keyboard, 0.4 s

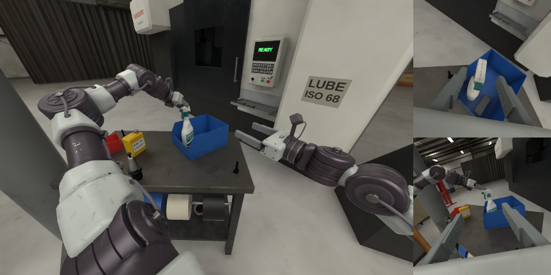R 137 221 415, -63 0 78, 78 0 63, 82. L -140 245 759, 30 57 77, 93 0 -37, 62. Camera 540, 0 52 85, 100 0 0

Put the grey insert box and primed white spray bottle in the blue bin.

L> a17 r51 s43
